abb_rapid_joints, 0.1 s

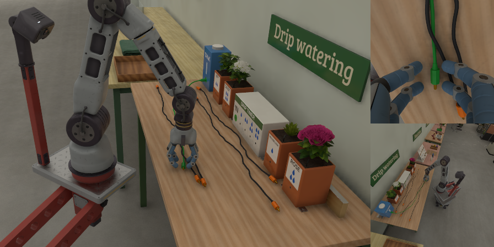R joints 63 8 140 4 32 -7, 465 -294 24, 3 2 -100, 51 -86 0, 28, tips 18 -22 147, 18 22 147, -18 23 148, -18 -22 147. Torso joints 329. Base. Camera -491 -859 777, 76 45 -47, 52 -85 4
MoveAbsJ [63.4,8.3,139.7,4.0,32.2,-7.1], vmax, fine, tool0;
g_MoveTo 28.0;
Set_thumb [18.5,-21.7,146.7];
Set_index [18.4,22.3,146.9];
Set_middle [-18.4,23.1,147.6];
Set_ring [-18.4,-22.0,146.7];
Set_torso [328.6];
Set_base [0.0,0.0,0.0];

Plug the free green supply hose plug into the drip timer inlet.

MoveAbsJ [66.4,9.2,139.8,3.9,31.4,-10.1], vmax, fine, tool0;
g_MoveTo 27.9;
Set_index [18.4,21.7,147.3];
Set_middle [-18.4,22.0,146.5];
Set_ring [-18.4,-22.5,146.4];
